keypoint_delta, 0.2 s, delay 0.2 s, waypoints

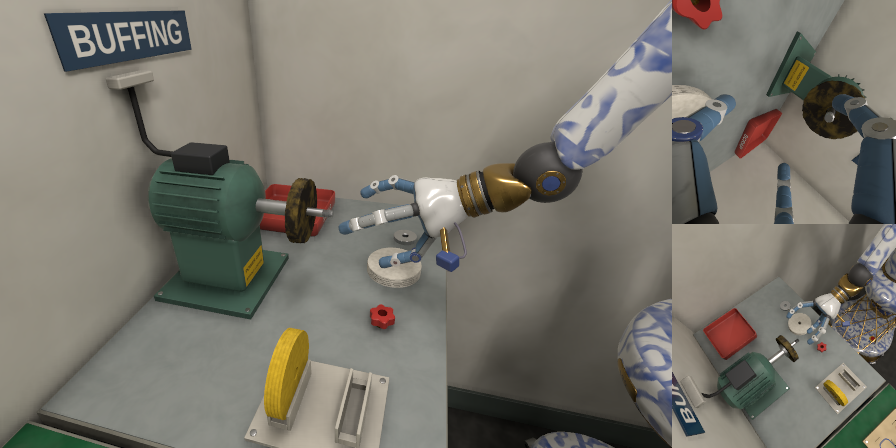R 51 299 496, -84 48 27, -45 -88 14, 119, tips 0 -68 147, 58 34 147, -59 34 147. Base. Camera 427, 0 51 86, 100 0 0

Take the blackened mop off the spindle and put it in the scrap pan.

R493516486435447512513409485t500500500i501500500m500500500 B500500500
